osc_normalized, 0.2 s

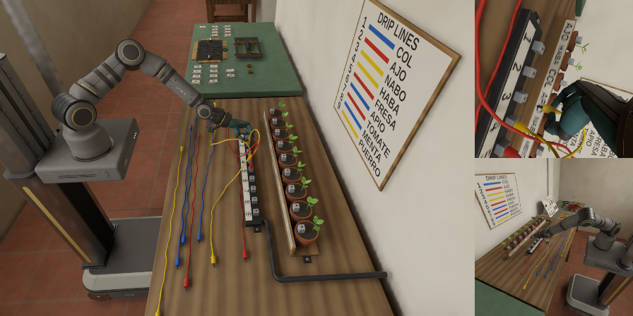R 645 54 910, 47 -67 -57, 82 57 -1, 2, tips 12 27 90, 16 47 91, 5 38 52. Base. Camera 547 -758 1613, 4 71 -70, 100 -6 0

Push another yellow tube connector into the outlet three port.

[0.004, -0.001, -0.064, 0.000, 0.000, 0.000, 1.00, 0.000, 0.000, 0.000, 0.000, 0.000, 0.000, 0.000, 0.000, 0.000, 0.000, 0.000, 0.000]
